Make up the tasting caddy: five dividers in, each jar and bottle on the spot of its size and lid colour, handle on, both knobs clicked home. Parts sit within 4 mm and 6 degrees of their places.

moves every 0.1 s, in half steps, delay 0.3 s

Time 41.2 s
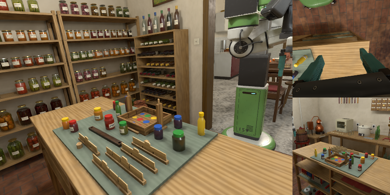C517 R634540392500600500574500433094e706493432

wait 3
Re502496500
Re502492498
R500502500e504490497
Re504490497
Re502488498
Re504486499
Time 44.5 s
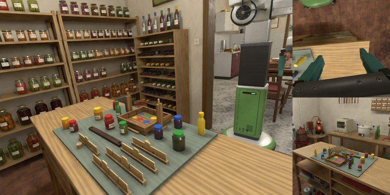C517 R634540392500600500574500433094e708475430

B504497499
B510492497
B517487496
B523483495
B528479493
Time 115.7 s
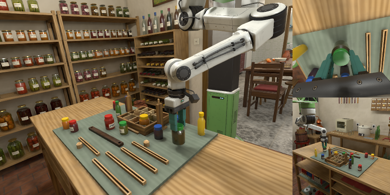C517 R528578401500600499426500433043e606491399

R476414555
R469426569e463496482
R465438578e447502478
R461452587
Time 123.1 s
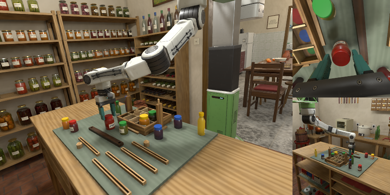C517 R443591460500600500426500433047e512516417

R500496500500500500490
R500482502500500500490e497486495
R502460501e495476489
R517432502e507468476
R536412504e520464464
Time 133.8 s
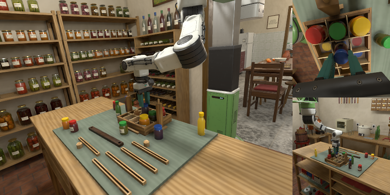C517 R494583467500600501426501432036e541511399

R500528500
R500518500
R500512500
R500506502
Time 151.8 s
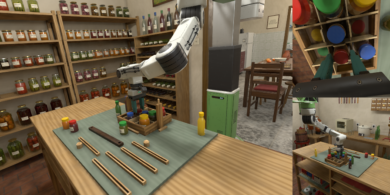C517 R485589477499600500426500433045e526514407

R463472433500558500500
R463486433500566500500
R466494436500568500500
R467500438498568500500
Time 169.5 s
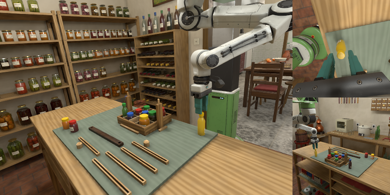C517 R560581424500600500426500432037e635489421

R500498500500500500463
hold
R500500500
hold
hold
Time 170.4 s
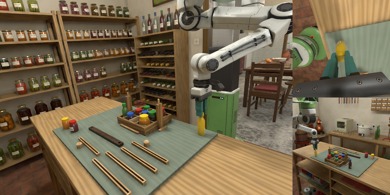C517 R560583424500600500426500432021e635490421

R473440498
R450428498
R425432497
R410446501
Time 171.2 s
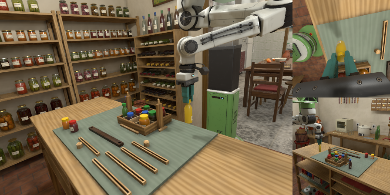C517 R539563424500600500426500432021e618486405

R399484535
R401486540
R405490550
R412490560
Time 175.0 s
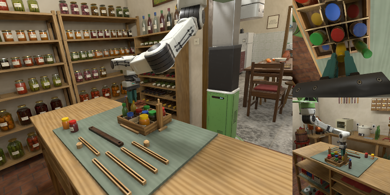C517 R476581486498600500426499432022e516514414

hold
hold
R500482500
R500462502
R499436504
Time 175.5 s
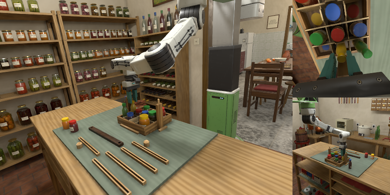C517 R476581486498600500426499432029e516514414

R497420511500500498508
R487426532
R478446555e439476537
R469470577e430488558
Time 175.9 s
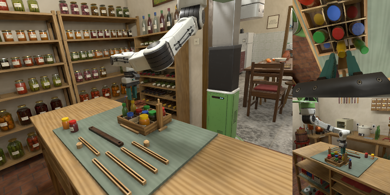C517 R476571487498600500426499432029e513510413

R464490589e429498573
R463510595501500498500e436508583
R464524591e446514583
R471542575e463520570
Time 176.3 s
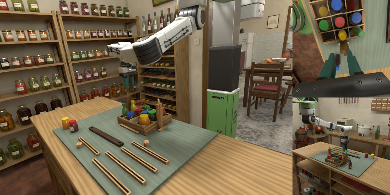C517 R471561499499600499426499432037e499507425

R479554557e480526554
R489550531e493524532
R495538512e501518514
R499520502
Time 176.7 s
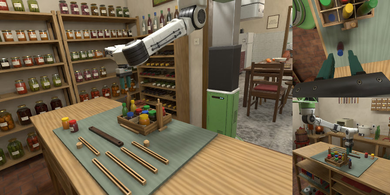C517 R464568517501600500426500432037e490511440

hold
hold
hold
hold
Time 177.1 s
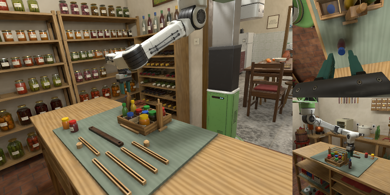C517 R463574520500600500426500432037e490513442

R500516498
R499534496
R500540498
R500534500
R500520500
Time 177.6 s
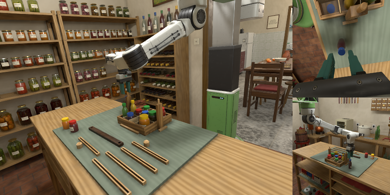C517 R463577519500600500426500432037e491515442

R500508500
hold
R500500502500500500463
hold
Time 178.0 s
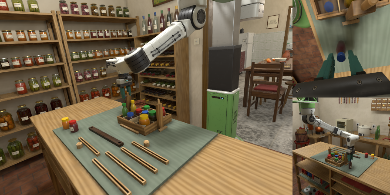C517 R463583519500600500426500432037e493517442

R500498500
hold
hold
hold
hold
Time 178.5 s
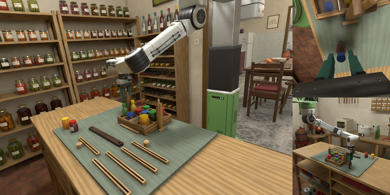C517 R463583519500600500426500432031e492517442

hold
R500496500
R500480500
R504460499
R514432488e493468479
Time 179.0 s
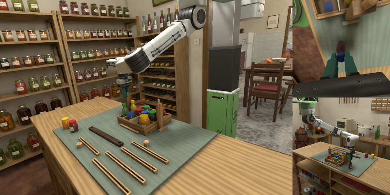C517 R463583519500600500426500432021e492517442

R527414477e498458466
R547418458e513466452
R565436445e530478437
R577460434e546490427
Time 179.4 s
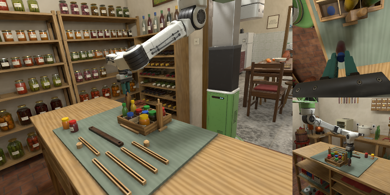C517 R466570517500600500426500432021e492511438

R578478432e555496429
R570500440e557504437
R555514454
R533528474
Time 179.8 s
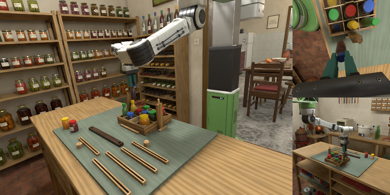C517 R480560504499600500426500432021e500508424

R514532488
R503522497
hold
hold
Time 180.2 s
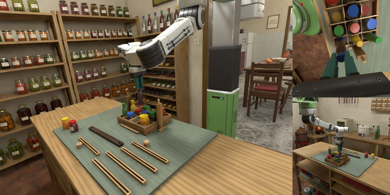C517 R488565497500600500426500432021e508511417

hold
R500504502
R500512502
R500524502
R500534500
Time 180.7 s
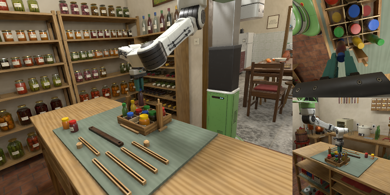C517 R488567497500600500426500432021e509512417

R500538500
R500538500500500502500
R500534500
R500528500
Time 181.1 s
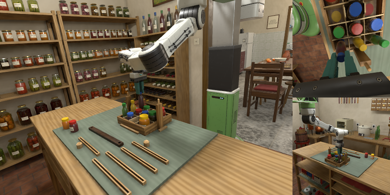C517 R488573498500600500426500432021e511515418

R500520500
R500512500
R500506500
R500502500500500500510
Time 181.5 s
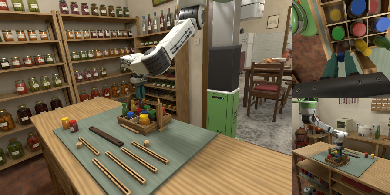C517 R488580497499600500426500432021e513518418

R500500500500500500508
hold
hold
hold
hold
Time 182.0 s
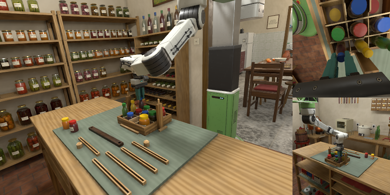C517 R488581497499600500426500432021e513518418

hold
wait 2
R500482502
R498462499500500500524e488478495
R483454479
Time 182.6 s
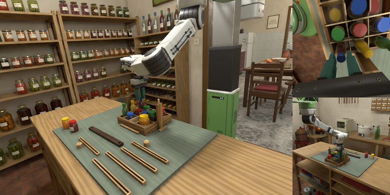C517 R488581497499600500426500432029e513518418

R465456459
R446466437
R433476426
R425488419
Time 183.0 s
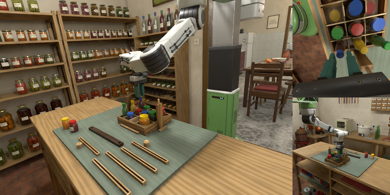C517 R485573495499600500426499432034e512512415

R425494417e515470476
R425496417e510472481
R427498417500500500500e505478488
R427502417e502484493
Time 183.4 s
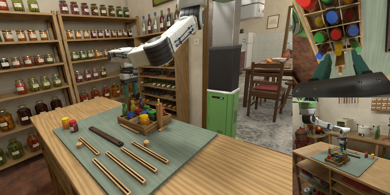C517 R471569479500600500426500432053e516506409

R427504417e499488496
R425506419e490490502
R427508419e481492509
R427510419e478492511
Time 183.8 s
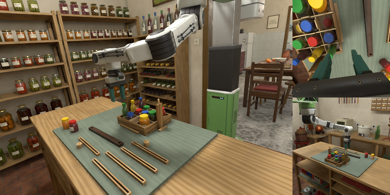C517 R455569461500600501426500432053e517502407

R427514419
R428522423
R430532424
R439544433498500500500
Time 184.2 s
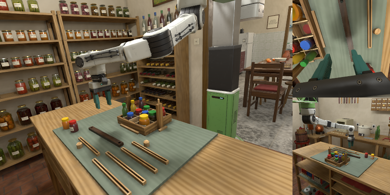C517 R439571444500600501426501432053e513501409

R450552444
R467550467
R484542485
R495522497
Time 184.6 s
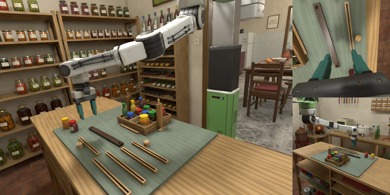C517 R426579428500600501426501432053e504503417

R500508502
hold
hold
hold
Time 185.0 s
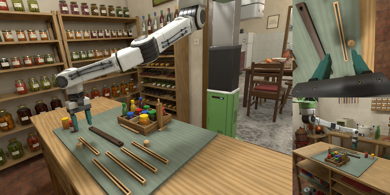C517 R422586425500600500426500432053e502506421

B500494500
B500484500
B501474499
B501465499
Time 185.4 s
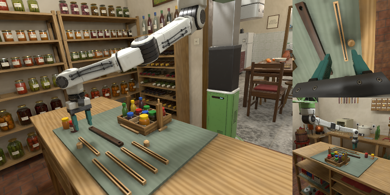C517 R422586425500600500426500432053e502506421

B501456500
B501449500
B501445499
B501443498
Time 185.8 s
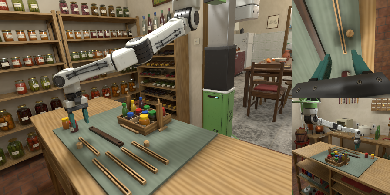C517 R413586435500600500426500433053e491506432

B501442499
B501443499
B502447499
B501454499
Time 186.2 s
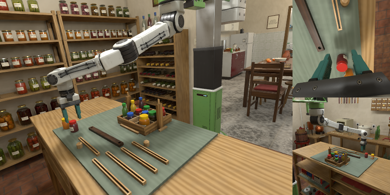C517 R396586453500600500426500433053e473506450

B501461499
B501470499
B500480500
B500491500
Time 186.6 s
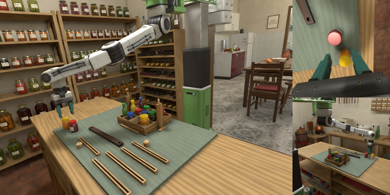C517 R380586469500600500426500433053e459506466

hold
hold
hold
hold
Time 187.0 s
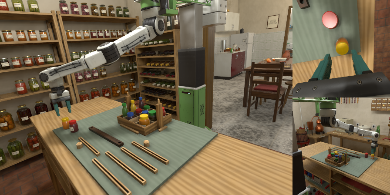C517 R375586475500600500426500433053e455506470

hold
R502496493
R503496487500498500500
R503516487
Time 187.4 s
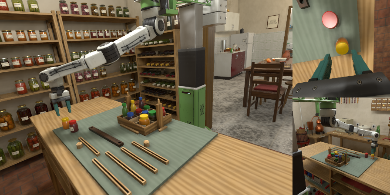C517 R375586475500600500426500433053e455506470

R502540493
R501544498
R500532498
R500516500
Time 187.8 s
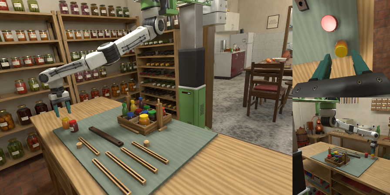C517 R376589473500600500426500432053e455508470

hold
R500500500
R500500500500500500460
R500500500500500500460
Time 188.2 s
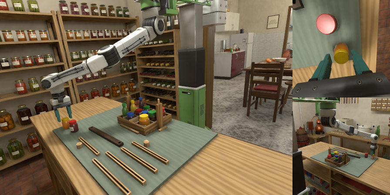C517 R376594472500600500426500432053e454510472

R500498502500500500460
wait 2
R500498500500500500460
R500500500500500500463
hold
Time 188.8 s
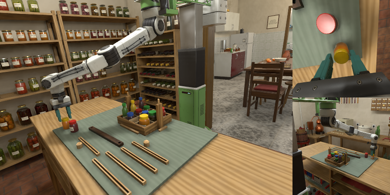C517 R376594472500600500426500432037e454510472

hold
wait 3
R500480500
R504460499
R515430500
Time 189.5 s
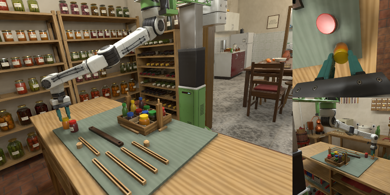C517 R376594472500600500426500433036e454510473

R532412502e537460443
R552410501e556462435
R573422502e568468434
R588434505e577478437
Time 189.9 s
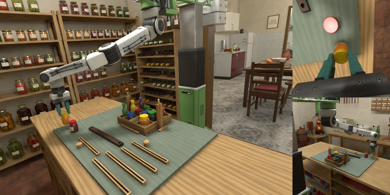C517 R379581473499600500426499432036e459504465

R598446504e584482442
R602458505e588488449
R606466504e592488454
R608470504
